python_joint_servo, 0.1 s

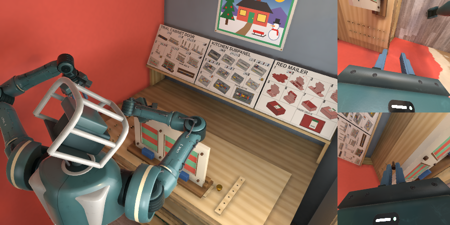R joints 101 19 -92 103 48 -99 -37, 555 -67 336, 76 -24 -60, -63 -53 -57, 11. L joints 125 51 -85 108 109 -105 -54, 408 217 448, 25 0 -97, -89 40 -23, 36. Torso joints 431. Base. Camera -464 -414 1154, 77 20 -61, 27 -96 3
right.servo_j([1.762, 0.335, -1.604, 1.798, 0.843, -1.723, -0.641])
right.gripper.move(0.011)
left.servo_j([2.174, 0.888, -1.482, 1.880, 1.907, -1.839, -0.935])
left.gripper.move(0.036)
torso.move(0.431)
base.move(0.000, 0.000, 0.000)

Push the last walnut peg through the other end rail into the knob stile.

right.servo_j([1.784, 0.216, -1.665, 1.752, 0.802, -1.765, -0.696])
right.gripper.move(0.000)
